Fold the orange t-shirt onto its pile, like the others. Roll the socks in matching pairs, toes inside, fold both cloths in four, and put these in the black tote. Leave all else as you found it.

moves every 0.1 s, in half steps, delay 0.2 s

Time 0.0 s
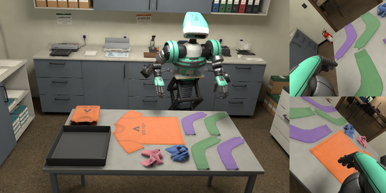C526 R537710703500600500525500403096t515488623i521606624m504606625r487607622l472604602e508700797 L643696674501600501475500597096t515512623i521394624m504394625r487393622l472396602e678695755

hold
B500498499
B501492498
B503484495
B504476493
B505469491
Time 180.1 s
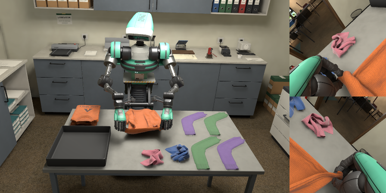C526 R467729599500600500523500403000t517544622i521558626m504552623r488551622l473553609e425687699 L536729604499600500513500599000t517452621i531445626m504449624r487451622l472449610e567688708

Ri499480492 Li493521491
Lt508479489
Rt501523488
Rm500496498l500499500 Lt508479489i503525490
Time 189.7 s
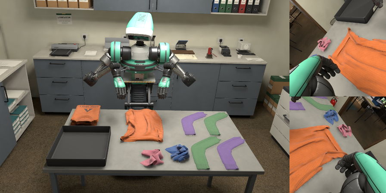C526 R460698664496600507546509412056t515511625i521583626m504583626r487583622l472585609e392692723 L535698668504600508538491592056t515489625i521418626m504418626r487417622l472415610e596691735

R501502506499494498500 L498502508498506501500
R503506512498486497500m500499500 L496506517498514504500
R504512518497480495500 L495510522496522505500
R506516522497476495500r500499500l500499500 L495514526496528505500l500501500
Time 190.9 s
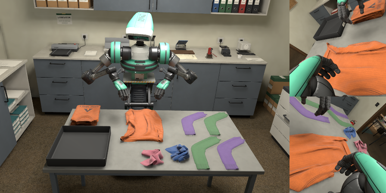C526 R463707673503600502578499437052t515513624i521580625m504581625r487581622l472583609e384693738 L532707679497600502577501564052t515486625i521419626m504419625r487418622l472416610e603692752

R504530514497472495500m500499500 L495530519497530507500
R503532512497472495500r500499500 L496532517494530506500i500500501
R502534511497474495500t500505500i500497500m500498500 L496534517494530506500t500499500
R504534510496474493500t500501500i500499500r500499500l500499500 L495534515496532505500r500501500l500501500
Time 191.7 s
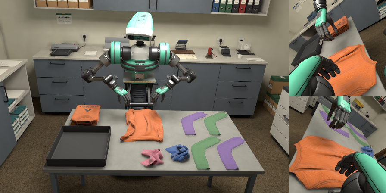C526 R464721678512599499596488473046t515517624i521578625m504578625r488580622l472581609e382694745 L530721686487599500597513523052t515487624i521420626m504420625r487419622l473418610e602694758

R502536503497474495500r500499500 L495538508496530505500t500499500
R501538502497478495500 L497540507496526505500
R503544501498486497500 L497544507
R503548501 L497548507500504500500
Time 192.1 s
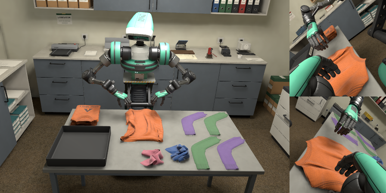C526 R465729679516599499598484492047t515516624i521578625m504578625r488579622l472580609e384696745 L529729688483599500599517500051t515486624i521420626m504420625r487420622l473418610e600696757

R501550502 L497552507
R501548502 L496550505500500500500
R500538500 L497540502
R500530500 L500530500
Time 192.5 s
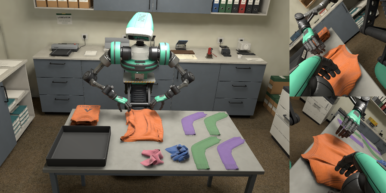C526 R466738679517598499598483497047t515516624i521578625m504578625r488579622l472580609e386698746 L529738690483599501598517496050t515486624i521421626m504420625r487420622l473418610e599698758

R500522500 L501524502
R500516500 L500518500
R500508500 L500510500
R500508500 L500508500
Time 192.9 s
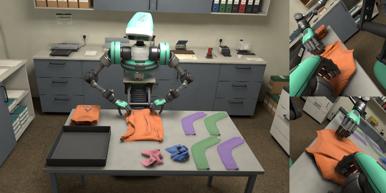C526 R466746679517598499598483496047t515516624i521578625m504578625r488579622l472580609e388700747 L528746690483598501598517496050t515486624i521421626m504420625r487420622l473418610e597700759

hold
hold
R500508500502500499500
Rr500496500l500496500 Lt500499500i500501500r500505500l500503500
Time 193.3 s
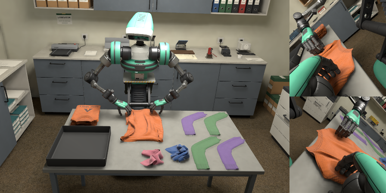C526 R466746679517599499599483496047t515516624i521578625m504578625r488579622l472580609e388700746 L528747690483599500599517496050t515485624i521421626m504420625r487420622l473418610e597700759

Rt500506500i500497500m500498500r500494500l500494500 Lt500492499i500505499m500502499r500507500l500506500
R502508499t501513498i500493499m500496499 Lt501484498i500509499m500505499
Rt502522496i500489498m500494498r500497500 L497506499t501478496i500511498m500506499l500504500
Rt501518497i500491499m500494499r500497500l500497500 Lt500504501i500498501m500501501r500497500l500498500
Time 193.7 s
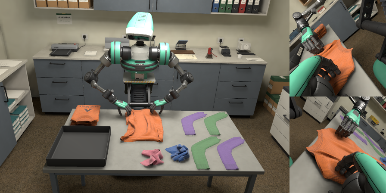C526 R465746679516599499599483496044t515518624i521576625m504577625r488574622l472576609e388700746 L529747690484599500599516496045t515482624i521424625m504421625r487425622l473422610e597700759

Rt499489502i500504501m500501501r500503500l500503500 Lt499513502
Rt499483503 Li500494501
Lt499512502
Rt499487502 Lt499511501
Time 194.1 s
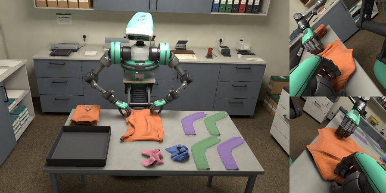C526 R466747679517598499598483496026t516531623i521571625m504573625r488573622l472575609e388700746 L528747690483598501598517496036t516475623i521424626m504424625r487423622l472421610e596700759

Rt500489501 Lt499511501
Rt500497501i500499500m500499500r500495500l501496500 Lt500502501i500501500m500501500r500505500l500503500
R498506501t500504500i500497500m500498500r500494500l501494500 Lt500495500i500504500m500502500r500507500l500506500
Rt500512498i500494499m500496499 L502506499t501487498i500507499m500504499
R500506500t502521495i499489498m500494498 Lt502478494i500512497m500507498l500504500
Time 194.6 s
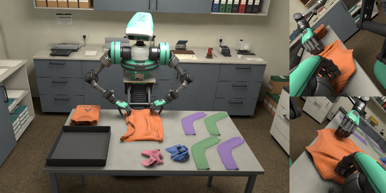C526 R466746679517598499598483496037t515523624i521574625m504575625r488575622l472577609e388700746 L528747690483598500598517496041t515480624i521424626m504424626r487424622l472422610e597700759

Rt502524493i499487497m500493498r500498500l500498500 Lt502476493i500513497m500508498r500503500l500504500
Rt501513496i500492498r500497500l500497500 Lt499510502i500498501m500501501r500499500l500499500
Rt498482505i501506502m500501502r500501500l500501500
Rt498482506i501507502m500503502r500499500l500499500 Lt499513504i500494502m500498501r500502500l500502500
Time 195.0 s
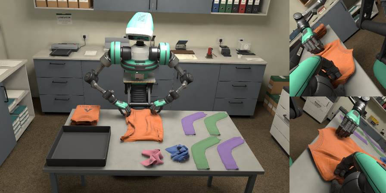C526 R466747679517599499598483496009t517542619i520564623m504569624r488569622l473571609e388701746 L528748690483599501598517496011t517459620i521436623m504431624r487430622l472428610e596700759

Rt499483505i500505502m500500501 L500500500t499506502i500500501m500502500r500502500l500502499
R500502500i500500501r500499500l500499500 L500502500t499504502i500502500
Rt500495501m500498500r500498500l500498500 Lt499502501r500502500l500502500
Rt500498501m500500501r500495500l500495500 Lt500501500i500502499r500505500l500505500
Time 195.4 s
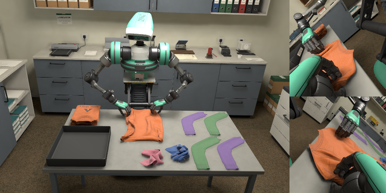C526 R466747679518598499598482496021t515532623i521568625m504569625r488568622l473570609e388700746 L528747690483598500598517496026t515471623i521430626m504430625r487431622l472429609e596700759

Rt500504500i500497499m500499500 Lt500495499i500505499m500502500r500506500l500506500
R500504500t501509498i500494498m500497499 Lt501488497i500508498m500503499
Rt501511497i500493498m500496498r500498500l500498500 Lt501483495i500510498m500505499
Rt499493501i500500501m500498500r500502500l500502500 Lt501489497i500506499r500501500l500502500
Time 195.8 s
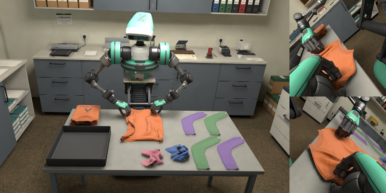C526 R466747679517598499598483496020t515532624i521567626m504567626r488564622l473566609e388700746 L528747690483598500598517496023t515471624i521434625m504432625r487436622l472434609e596700759

L500500500t500501501i500500501m500501500r500502500l500502500
Rt499493502i500500501m500498501r500500499l500500499 Lt500499500i500502500m500502500r500503500l500503500
Rt500503500i500498499m500500499r500496500l500496500 Lt500496499i500504499m500503500r500503500
Rt501512497i500494498m500498499 Lt500497499l500502500
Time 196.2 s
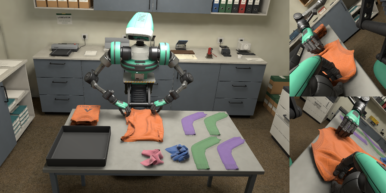C526 R466747679517598499598483496014t515535623i521564625m504565625r488564622l473566609e388701746 L528748690483598501598517496005t516459621i521440624m504436624r487438622l472437609e596700759

Rt502516495i499492497m500497498r500497500l500497500 Lt500500501i500502500m500501500r500502500l500502500
R500502500t502519492i499490496m500495498 Lt501495499i499505499m500502500
Rt502517492i499490496m500494498r500499500l500499500 L500500500t501490497i499507498m500503499r500502500l500502500
Rt502517492i500489496r500499500l500499500 Lt502483492i499511496m501506498r500502500
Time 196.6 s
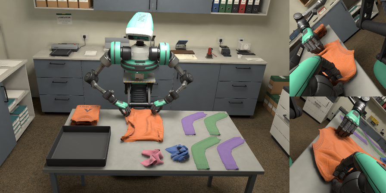C526 R466747679517598499598483496003t516543621i521559624m504562624r488560622l472562609e388701746 L528748690483598501598517496004t515459621i521441624m504439624r487441622l472439609e596700759

R502500499t502517492i500488496 L497500499t503481491i500513495m501506498r500502500l500502500
Rt502518492i500487496m501495499r500498500l500498500 Lt503480490i500514495m500506498
Rt502518491 Lt503480490r500501500
R501502502i499486495m500494499r500498500l500498500 L500502500t503479490i499515494m500506498r500501500l500501500
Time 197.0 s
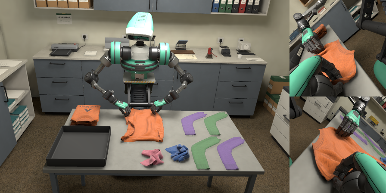C526 R466747679517598499598483496000t516545621i521560624m504560623r488559621l472561609e388701746 L528748690483598501598517496000t516457621i521442624m504442624r487444622l472442609e596700759

Rt502519491i499485495m500494498r500498500l500498500 Ll500501500
Rm500494498r500498500 L500500500i498516494r500502500l500502500
R500500500r500498500
Rt503519490i498484494m500493498r500498500l500499500 Lt503479490m500506498
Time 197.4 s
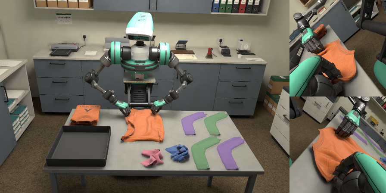C526 R466747679517598499598482496000t516546621i522559625m504559624r488557622l472558609e389701746 L528748690482598500598518496000t516456621i522442625m504442624r487445622l472443609e596700759

Rt503520490l500498500 Li500517494
Lt503478489r500501500
Rr500499500 L500500500t503477489m501507497l501501500
Ri500483493m501493497 Li498517493r500501500
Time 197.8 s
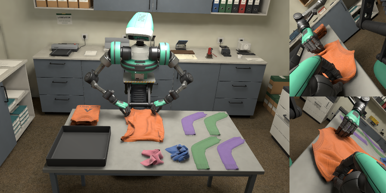C526 R467747679517598499598483496000t515546621i520559625m504558624r488555622l472556609e389701746 L528748690482598500598518496000t516457622i522442625m504443624r487446622l472444609e596700759

Rr500499500 Lr500501500
Ll500501500
Li498518493
hold
hold
Lr500501500
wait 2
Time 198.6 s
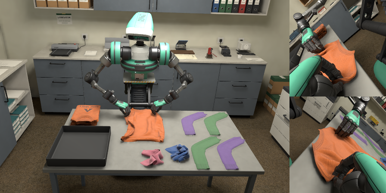C526 R467747679517598499598483496000t516546621i522559625m504558624r488554622l472556609e389701746 L528748690483598501598517496000t516456622i522442626m504443624r487448622l473446609e596700759

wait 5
R498494501 L501494502
R497486502 L501484502
R495474503 L502472499t503476488
R495464503 L505464497m500507497
R495460503 L505460497
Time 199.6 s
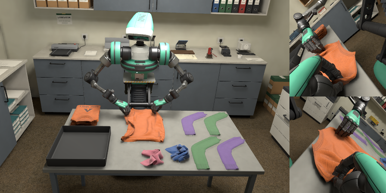C526 R466744679517599499598483496000t516546621i522559625m504558624r488554622l472556609e387700746 L528745690483598501598517496000t516456622i522442626m504443624r487448622l473446609e597699759

R495458503 L505458497m500508497
R494454501 L507454496
R494450499 L506450494l500501500
R492446498 L506448494
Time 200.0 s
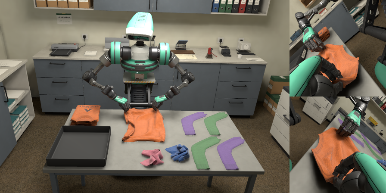C526 R465736680517599499598483496000t516546621i522559625m504558624r488554622l472556609e385698746 L529737689483598500598517496000t516456622i522442626m504443625r487448622l473446609e599698758

R491444496 L505444492i498519493
R492440498 L505442492
R492438498 L505440490i498519492r500501499
R493440497e496492486 L507440489t503475488m501508497
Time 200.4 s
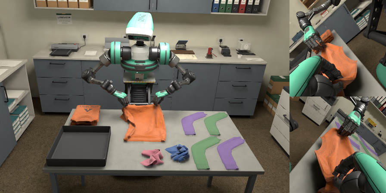C526 R463723679517599499598483496000t516546621i522559625m504558624r488554622l472556609e382693744 L530724687483598500598517496000t516457622i522442626m504444625r487448622l473447609e601694755

R494440494 L504440488r500501500
R498442492 L502442485r500501500
R498444489 L501444483t503474487i498519492l500501500
R499446487 L502446480r500502500
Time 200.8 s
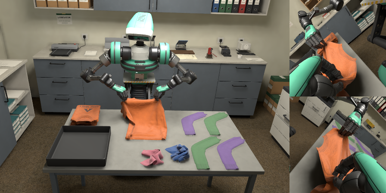C526 R462710678517599499598483496000t516546621i522559625m504558624r488554622l472556609e381691740 L531711684483598500598517496000t516457623i522442626m504444625r487448622l473447609e602692749

R500446484 L504446479
R499446479 L503446477
R500450477 L501450476
R502460480 L501460478i499520492
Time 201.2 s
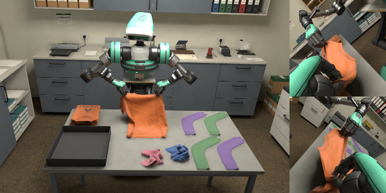C526 R461699675517599499599483496000t516546621i522559625m504558624r488554622l472556609e382689733 L532699680483598500598517497000t515457623i521442626m504444625r487449622l472448609e601690741

R502472487 L501472486
R501484494 L500484493
R500494500 Lm500509496
hold
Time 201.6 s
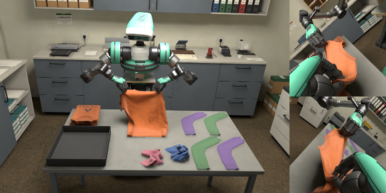C526 R462692672517599499599483496000t516546621i522559625m504558624r488554622l472556609e384687728 L532693676483598501598517496000t516456623i526444626m504444625r487449622l472448609e600688736

hold
hold
hold
hold
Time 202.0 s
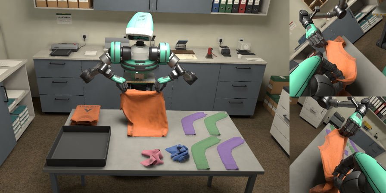C526 R462692672517599499598483496000t516546621i522559625m504558624r488554622l472556609e384687728 L532693676482598500598518497000t516456623i526444626m503444625r487449622l472448609e600688736

hold
hold
hold
hold
hold
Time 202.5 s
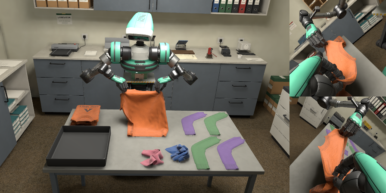C526 R462692672517599499598483496000t516546621i522559625m504558624r488554622l472556609e384687728 L532693676482598500598518497000t516456623i526444626m503444625r487449622l472448609e600688736

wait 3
R500512507500500504500 L501512509500500496500
R499524517499498510500 L500524516501498490500
R501536528499496514500 L500536526500498484500
R501544532500496519500 L500544531499496479500
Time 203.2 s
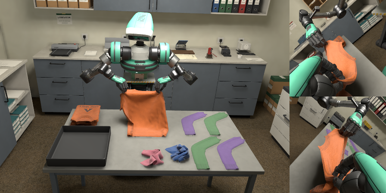C526 R462694673515599499599485496000t516546621i522559625m504558624r488554622l472556609e383687729 L532695677485599500599515497000t516456623i526444626m503444625r487449622l472448609e600688737

R503546531499496522500 L497546530499496479500
R501544528499496522500 L498544527499496479500
R501540525501496521500 L496540524500496481500
R502538522500496516500t503520489 L496538521501496486500
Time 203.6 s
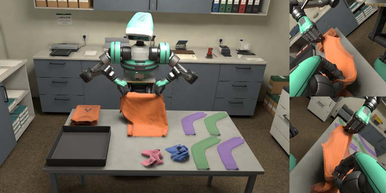C526 R461703679501600499600499499000t516546621i522559625m504558624r488554622l472556609e382687731 L532704683499600500600501499000t515456623i526444626m503444625r487449622l472448609e603688742

R504536518501498509500 L494536518501498490500
R506534517 L492534517
R508530516 L488530515
R511530514 L487528513
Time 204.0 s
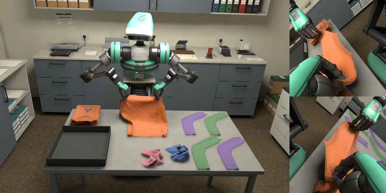C526 R462711683491600500600509501000t516547621i522559625m504558624r488554622l472556609e382688731 L532711687508600500600492502000t515456623i526444626m503444625r487449622l472448609e603688743

R513528513 L486528511l500501500
R515528512499500498500r500499500 L485528509499500503500
R517528513500500496500 L482528509499500506500
R519528512500500493500 L480528510499500506500
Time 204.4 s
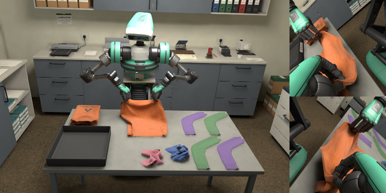C526 R464717686491600500600509501000t516547621i522559625m504558624r488554622l472556609e382690734 L529718690509600500600491501000t515456623i526445626m503444625r487450622l472448609e603690746

R521526511 L479526508499500506500
R522526510500500496500 L476526507500500507500
R524526509500500493500 L475526506501500506500
R524526509500500493500 L475526506501500506500
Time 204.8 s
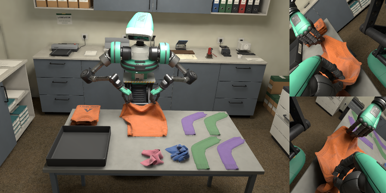C526 R469724689495600500600505501000t516547621i522559625m504558624r488553622l472556609e384693737 L524725692504600500600496501000t515456623i526445626m503444625r487450622l472449609e601693749

R522526510500500493500 L477524505500500507500
R521524508499500494500 L477522505498500508500
R520522506499500491500 L478522506500500507500
R520522506499500491500 L480522505500500507500
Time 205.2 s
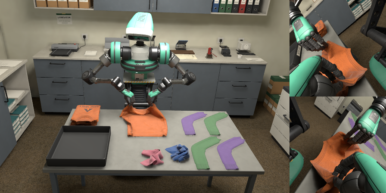C526 R473729691499600500600501501000t516547621i522559625m504558624r488553622l472556609e385695739 L519730693500600500600500501000t515456623i526445626m503444625r487450622l472449609e599695750

R520522506500500493500 L479522504498500508500
R520520506500500493500 L479520504500500507500
R515516505500500493500 L484516500500500507500
R509510504 L490510499
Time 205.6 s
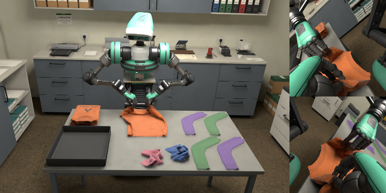C526 R478735692506600500600494501000t516547621i522559625m504558624r488553622l472556609e388699741 L514735695494600500600506501000t515456622i526445626m503444625r487450622l472449609e597699752

R506504501 L494504501
hold
R500500500
hold
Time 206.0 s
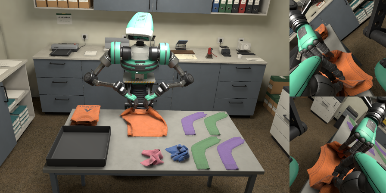C526 R480737693508600500600492501000t516547621i522559625m504558624r488553622l472556609e388699742 L512737695491600500600509501000t515456622i526445626m503444625r487450622l472449609e596700753

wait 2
Rt503518491i498485494 Li494517493
Rt502514493i498487495m500495498 Lt502483493i495512495m501507497r500498500l500498500
Rt502512495i498488496 Lt501498499i496504498m501501499r500494500l500494500
Rt501506498i499491497m500497499r500502500l500501500 L503500501t501509502i498498499m501498500r501493500l500491500
R497498499t500494501i499498499m500501500r500506500l500505500 Lr500494500l500493500
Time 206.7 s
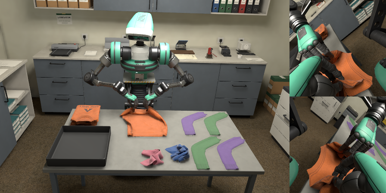C526 R480737693508600500600492501000t515547621i522559625m504558624r488553622l472556609e388699742 L512737695491600500600509501000t514456623i523444626m503444625r487450622l472449609e596700753

R496498500t500486503i500503500m500504501r500507500l501507500 L504498500t502513502i499495500m500495500r500492500l500493500
R494498501i499502500m500503501r500506500 L504496500t501506501i500497500m500497500r500496500l500496500
R493498500t500486502i500507501m500506501r500507500l500507500 L506496501t500507500i500494500m500494500r500493500l500493500
R494496499t500494501i500503500m500502500r500504500l500504500 L506498501t500501500i500498500m500498500r500498500l500497500
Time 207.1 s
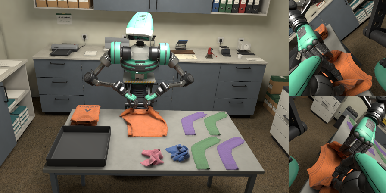C526 R480737693508600500600492501007t515538623i521559625m504560625r488559622l473561609e388699742 L512737695491600500600509501012t515467625i521440625m504440625r487440622l472438609e596699753

R494496499t500493500i500506500m500506500r500507500l500507500 L507498500t500505500i500494500m500494500r500494500l500494500
R493494500t500499500i500502500m500502500r500502500l500502500 L507494500t500501500i500498500m500498500r500498500l500498500
R493488500t500495500i500506500m500506500r500506500l500506500 L509488499t500506500i500494500m500494500r500493500l500494500
R492478498t500498500i500502500m500502500r500502500l500502500 L508478498t500502500i500498500m500498500r500498500l500498500
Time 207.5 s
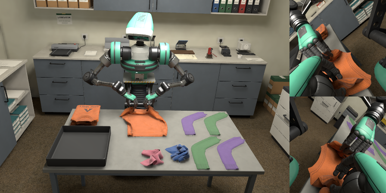C526 R479736693508600500600492501020t515529625i521564625m504564625r488565622l473567609e387698742 L513737695491600500600509501020t515471625i521436625m504436625r487436622l472433609e597699754

R491462496t500494500i500506500m500506500r500506500l500506500 L510462496t500507500i500494500m500494500r500494500l500494500
R489450493t500498500i500502500m500502500r500502500l500502500 L511450495t500502500i500498500m500499500r500499500l500499500
R489446490t500494500i500506500m500506500r500506500l500506500 L513446494t500506500i500494500m500494500r500494500l500494500
R489450490500504500500t500498500i500502500m500502500r500502500l500502500 L514450492502496499500t500501500i500498500m500498500r500498500l500498500e505492492
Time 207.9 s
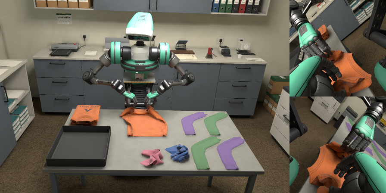C526 R477730692508600500600492501032t515524624i521570625m504570625r488571622l473573609e385695741 L516730694491600499600509501032t515477625i521430625m504430625r487429622l472427609e599696752

R487456489501514502500t500495500i500504500m500504500r500504500l500504500e493490500 L514458492503484498500t500504500i500496500m500495500r500496500l500495500
R485464491502524503500t500498500m500502500r500502500l500502500e492492502 L514464492503474498500t500502500i500499500m500499500r500499500l500499500
R487468489503528505500t500497500i500503500m500502500r500502500l500502500 L515466491502470496500t500503500i500497500m500497500r500497500l500497500
R484468486503528505500m500502500r500502500l500502500 L518468487502470496500
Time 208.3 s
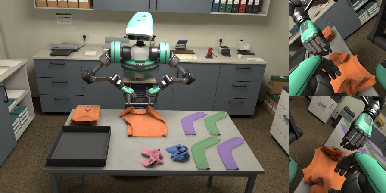C526 R474721690508600500600492497038t515520624i521574625m504574626r487574622l472576609e384693740 L518721693492600500599508507038t515479625i521427625m504426625r487426622l472424609e600694751

R484466482502528503500 L518468484502470496500t500502500i500498500
R482470483502528503500t500498500i500501500 L518470484504470495500t500502500m500499500r500498500l500499500
R482470483502528503500 L520470483504470495500i500499500m500499500
R480470479503528505500i500501500m500501500r500501500l500501500 L520470483502470496500t500502500i500499500m500499500l500499500
